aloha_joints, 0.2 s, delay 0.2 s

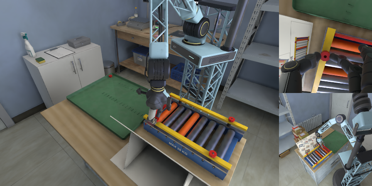R joints -18 47 31 100 -32 45 -153, 571 436 137, -4 -2 -100, -79 -62 5, 21, tips 0 -24 175, 30 96 176, 0 20 177, -30 95 176. Torso joints 625. Base. Camera 860 931 715, -30 -74 -60, -93 38 0
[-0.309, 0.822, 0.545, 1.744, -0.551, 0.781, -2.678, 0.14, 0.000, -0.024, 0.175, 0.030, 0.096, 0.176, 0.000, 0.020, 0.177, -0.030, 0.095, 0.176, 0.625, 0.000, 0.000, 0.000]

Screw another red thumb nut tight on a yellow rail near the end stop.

[-0.370, 0.792, 0.445, 1.760, -0.442, 0.718, -2.299, 0.04, 0.000, -0.004, 0.167, 0.030, 0.095, 0.176, 0.000, -0.008, 0.164, -0.030, 0.094, 0.176, 0.625, 0.000, 0.000, 0.000]
